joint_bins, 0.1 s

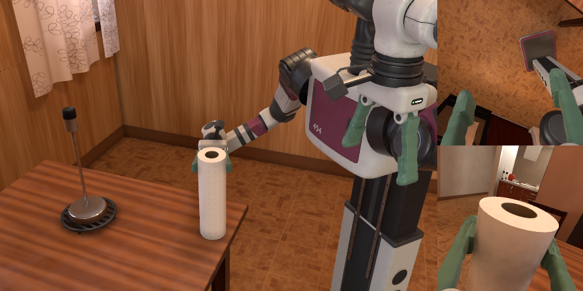R joints -23 42 84 -39 78 -117, 290 -283 985, 43 90 0, 90 -43 0, 80. L joints 16 144 104 -34 94 -167, 271 287 1325, 0 0 -100, 0 -100 0, 100. Torso joints 824. Camera 703 684 1652, -36 -79 -49, -91 41 -1

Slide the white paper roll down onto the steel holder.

127 129 130 129 127 129 199 128 128 128 128 128 128 255 128
